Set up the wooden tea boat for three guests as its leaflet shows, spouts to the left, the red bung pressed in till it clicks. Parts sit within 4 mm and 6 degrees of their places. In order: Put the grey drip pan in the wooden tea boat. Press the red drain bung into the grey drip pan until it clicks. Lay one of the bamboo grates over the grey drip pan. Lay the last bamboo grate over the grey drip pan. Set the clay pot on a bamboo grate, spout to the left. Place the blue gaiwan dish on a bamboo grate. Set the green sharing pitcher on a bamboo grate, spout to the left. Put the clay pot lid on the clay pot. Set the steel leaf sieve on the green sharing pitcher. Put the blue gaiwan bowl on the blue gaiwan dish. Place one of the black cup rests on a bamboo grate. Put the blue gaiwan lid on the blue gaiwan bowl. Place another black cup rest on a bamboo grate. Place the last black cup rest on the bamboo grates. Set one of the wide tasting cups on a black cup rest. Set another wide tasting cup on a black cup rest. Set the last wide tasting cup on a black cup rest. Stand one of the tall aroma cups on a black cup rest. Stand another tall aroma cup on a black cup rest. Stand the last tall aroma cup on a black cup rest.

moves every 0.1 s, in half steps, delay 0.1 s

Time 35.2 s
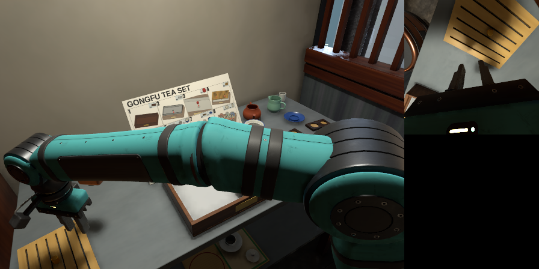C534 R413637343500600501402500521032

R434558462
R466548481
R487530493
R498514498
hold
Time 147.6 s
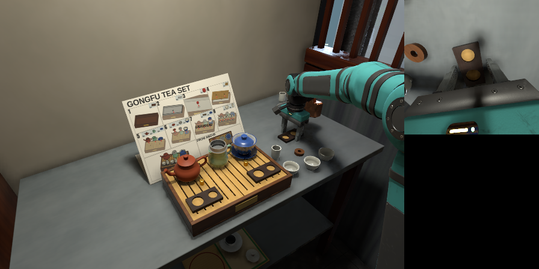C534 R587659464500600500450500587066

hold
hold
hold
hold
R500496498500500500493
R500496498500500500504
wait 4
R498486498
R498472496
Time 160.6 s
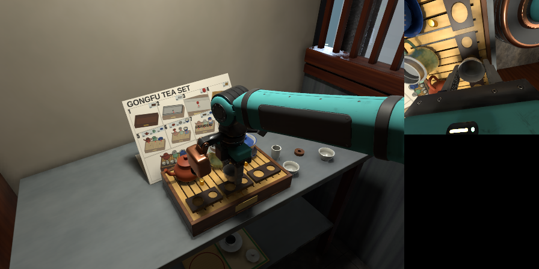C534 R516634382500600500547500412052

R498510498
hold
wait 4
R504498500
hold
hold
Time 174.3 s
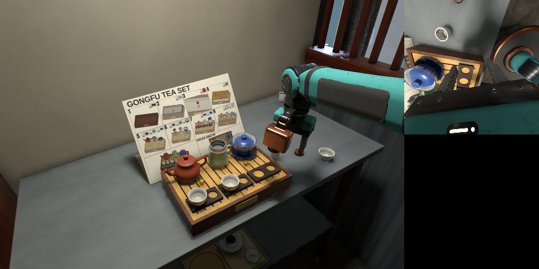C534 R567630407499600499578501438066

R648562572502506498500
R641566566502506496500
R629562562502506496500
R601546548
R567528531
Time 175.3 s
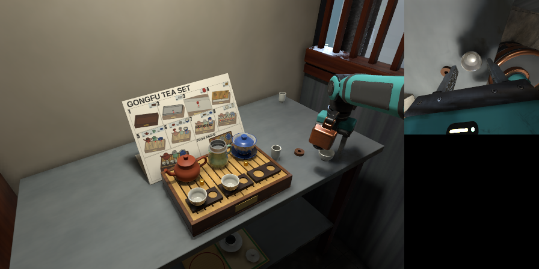C534 R608647426500600500575500434066

hold
R500512498
R500528498
R500544498
R498546498
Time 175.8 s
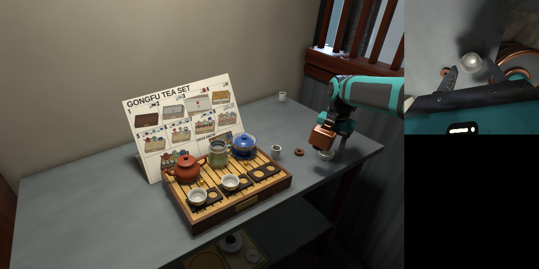C534 R608649426500600500574500433066

R498538496
R498526498
R500514498
R500506498
hold
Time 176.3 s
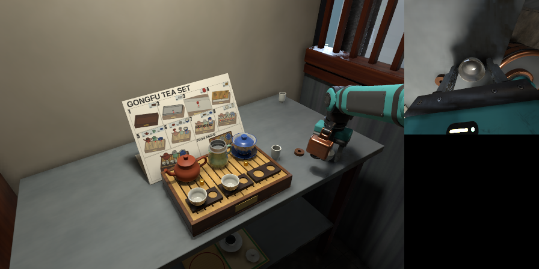C534 R608658427500600500574500433066

hold
R500498498500500500480
hold
hold
hold
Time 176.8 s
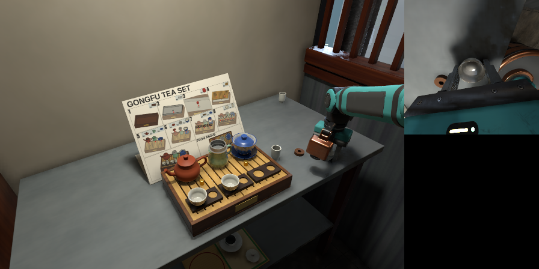C534 R608658426499600500574500433052

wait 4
R498498496
R496498496
hold
hold
hold
R500488498
R498472498
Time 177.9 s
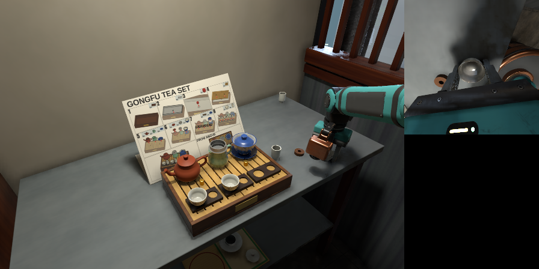C534 R607658426500600500574500433052

R489442493
R475416486
R441398470
R409396455
R377418440
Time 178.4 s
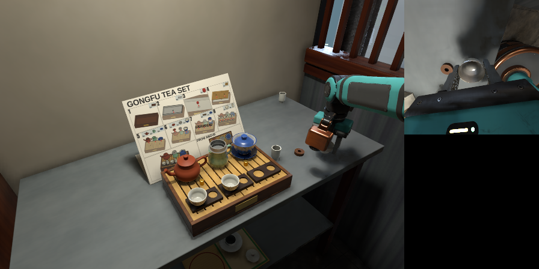C534 R603645424500600500574500433052

R363444433
R354472430
R352488428
R352496428
R354500428
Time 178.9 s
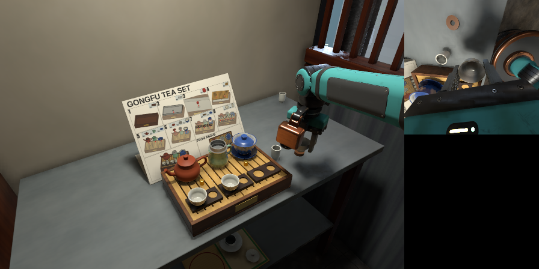C534 R577633412501600500574500433052

R359500432
R369500437
R401500450
R432502467
R466508483
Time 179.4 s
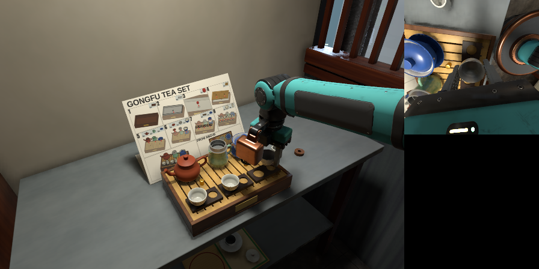C534 R544633397501600500574500433052

R485512491
R498510496
hold
hold
hold
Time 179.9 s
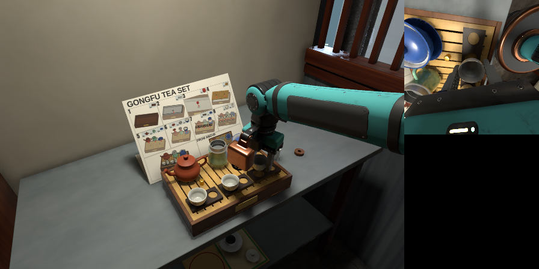C534 R539635395500600500574500433052

hold
hold
R502498500
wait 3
R502506500
R502516502
R502526502
R502528500
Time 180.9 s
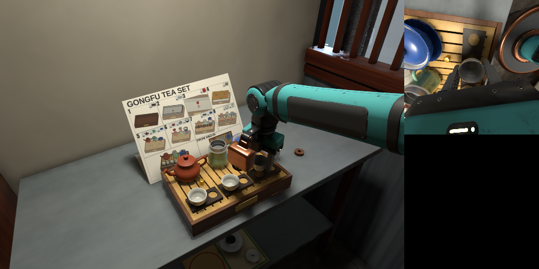C534 R539637395500600500574500433052

R502528498
R500524498
R500516500
R500508500
hold
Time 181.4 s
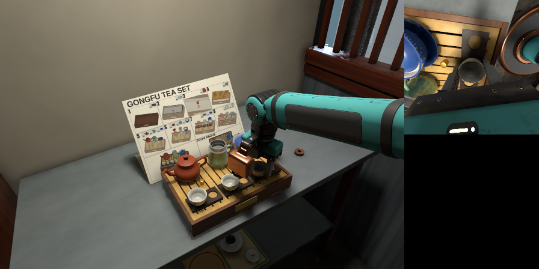C534 R539643395500600500574500433052

R502500498
hold
hold
R500500498500500500512
hold
hold
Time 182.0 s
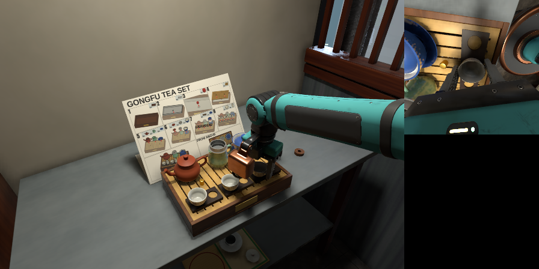C534 R540644395500600500574500433064

hold
R502492500
R502482500
R502460502
R505430506
R513412527500502500500
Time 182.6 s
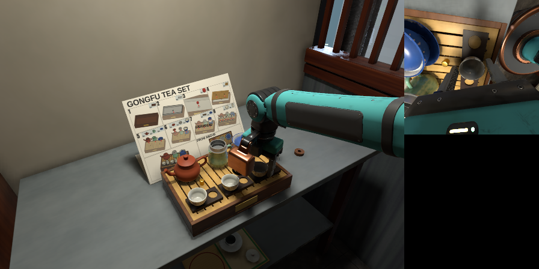C534 R540640396500600500574500433064

R526408558500504500500
R538428595500506500500
R551456624500510500500
R556482641500514500500
R561496647500516498500
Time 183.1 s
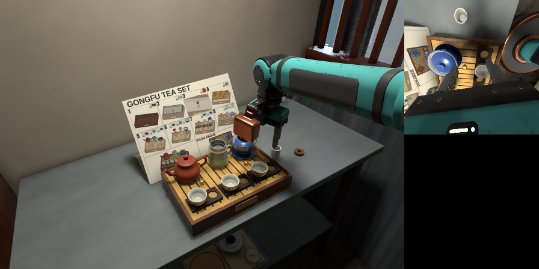C534 R545624410499600500572501431064

R563498648502516498500
R563498648502516498500
R563498650502518500493
R561500651502518500500
R561502651502518498488
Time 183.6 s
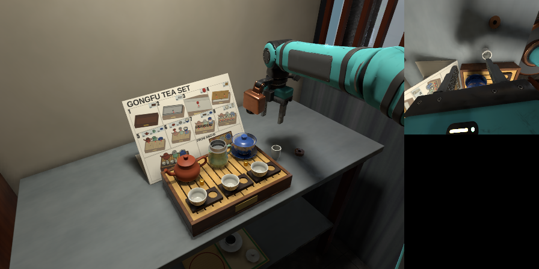C534 R560623447499600499562500421057

R561500649502516498500
R561500649502516498496
R561500649502518500500
R561500649502518500500
R559500649502518498500
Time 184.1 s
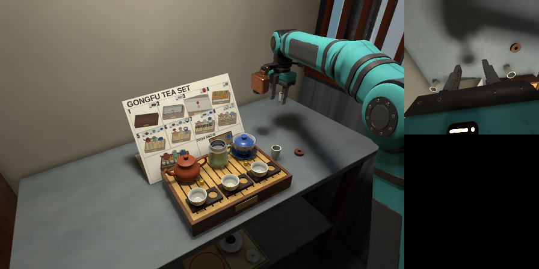C534 R574624480499600499551500414048

R561500649502516498500
R559500649502516498500
R559506647502516500500
R557516645502516500500
R556534637502516500500
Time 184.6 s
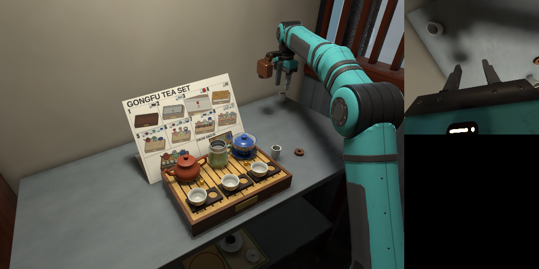C534 R587624514499600500539500408048

R551554630502512498500
R545568612500510498500
R533572585
R522566556502504500500
R509544525
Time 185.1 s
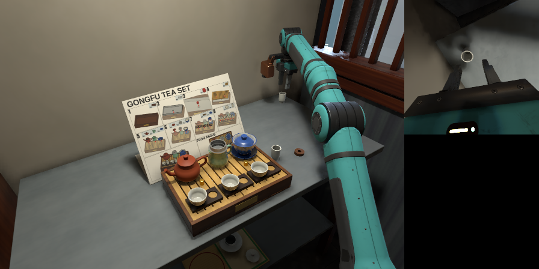C534 R598637540500600499532499405048

R503522508
R500508498
R500502498
hold
hold
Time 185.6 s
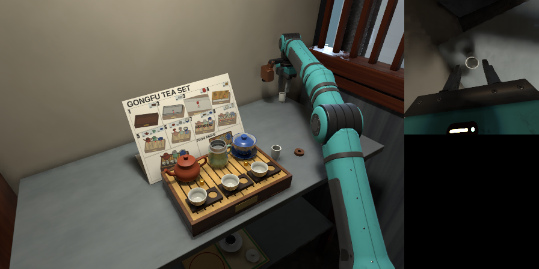C534 R599642542500600500531500405048

hold
hold
hold
R498496496
R498494496
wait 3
R497510494
R495524494
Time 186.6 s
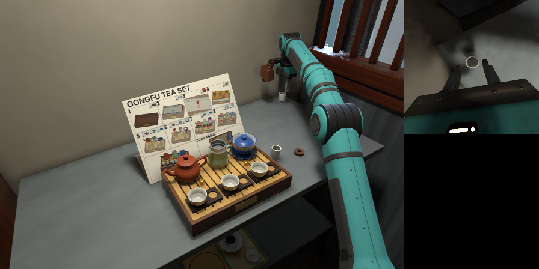C534 R598642542500600500531500405048

R495538494
R498546496
R498544496
R500538498
R498524498500500500500
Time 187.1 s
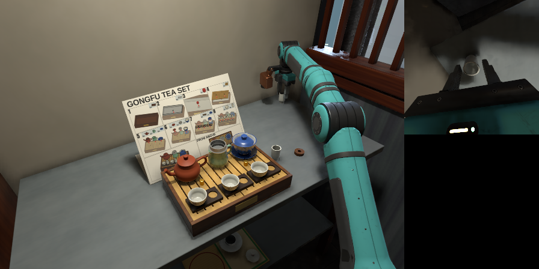C534 R598651541500600500531500405048

R500516498
hold
hold
hold
R500498496500500500479
hold
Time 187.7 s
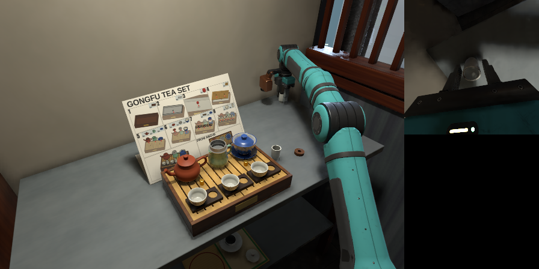C534 R598655541500600500531500405048

hold
R498496498
hold
R498496498500500500494
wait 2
R500486496
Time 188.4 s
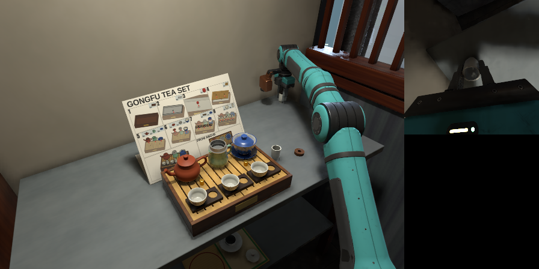C534 R598655541500600500531500405033

R498474496
R495444488
R487420475
R474398444
R459390414500498500500
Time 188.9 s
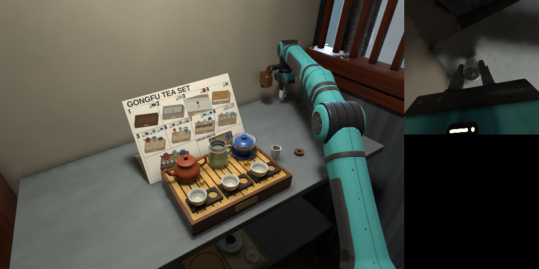C534 R597647540499600500531500405033

R446384383500496500500
R440388365500496500500
R438396357500496500500
R433410356500496500500
R433438356498494500500
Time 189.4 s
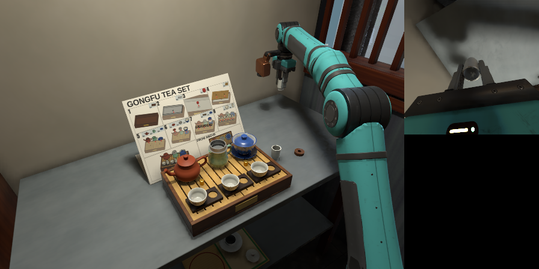C534 R586623516500600500533500406033

R433466354498494500500
R435486356
R435494356500496502500
R435494356500494502500
R433496354
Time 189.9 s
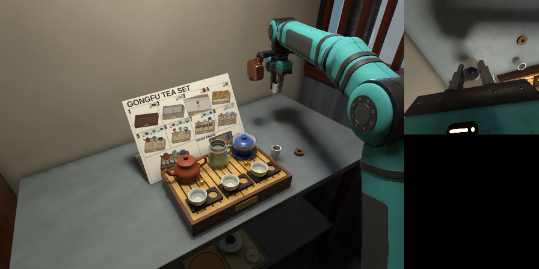C534 R571616484500600500537500407033

R433496354498494500500
R433496356498494500500
R433496356
R435496356500496500500
R435496356500496502500
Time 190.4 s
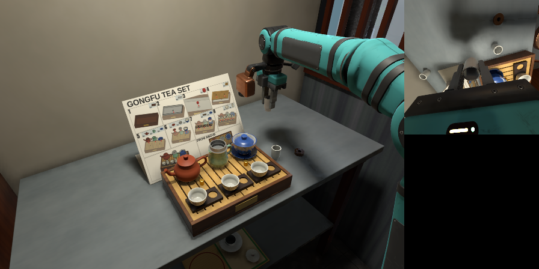C534 R556616452500600500541500409033

R435496356500494502500
R433496356498494502500
R433498356498494500500
R434498358498494500500
R436500360
